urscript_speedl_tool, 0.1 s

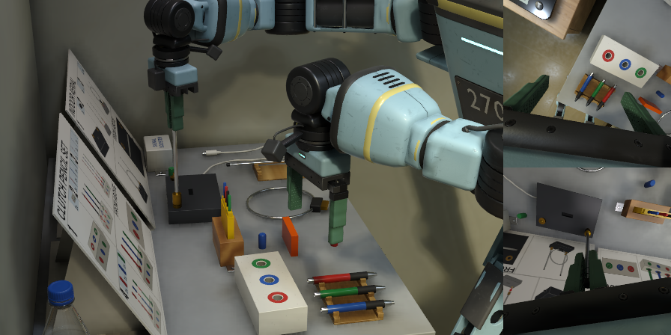R -148 582 1512, 1 100 1, 55 0 -83, 8. L 94 584 1118, 0 100 0, -45 0 89, 110. Base. Camera 795, 0 41 91, 100 0 0

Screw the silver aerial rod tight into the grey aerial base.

speedl(in_tool([0.003, -0.001, -0.001, -0.02, -0.01, 0.17]), a=5) # right
rq_move(238) # right
speedl(in_tool([0.000, 0.000, 0.000, 0.00, 0.00, 0.00]), a=5) # left
rq_move(0) # left
set_base([0.000, 0.000, 0.00])
